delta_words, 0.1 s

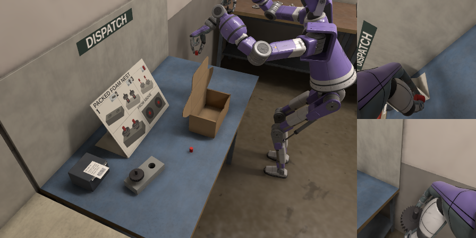R 326 690 1859, -12 93 -36, -95 0 30, 38, tips 15 9 125, 15 78 125, 6 45 63, -10 43 56. L 97 718 1342, -4 92 -39, 100 1 -10, 5, tips 15 -33 124, 16 -60 126, 6 -45 62, -10 -43 56. Base. Camera 1840, 0 67 74, 100 0 0

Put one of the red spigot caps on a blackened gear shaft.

R up 2 close 15t501524497i503477495m500500500r500500500 L right 0 close 5t501492498i501509497m500500500r500501501 B501508500
